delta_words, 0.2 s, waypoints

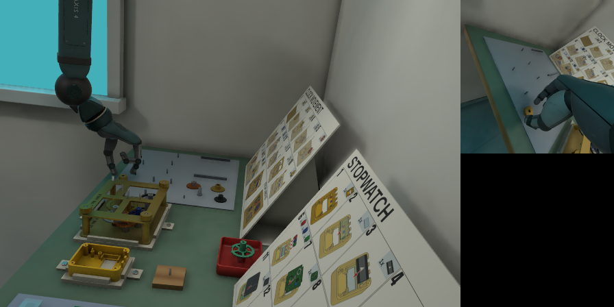R -230 397 925, 0 100 0, 92 0 40, 17, tips 16 25 124, 15 69 125, 6 44 74. Base. Camera 1230, 3 33 94, 100 -10 0

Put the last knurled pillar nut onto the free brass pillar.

R left 1 down 13 away 1 tipaway 0t500500500i500500500m500500500 B500500500
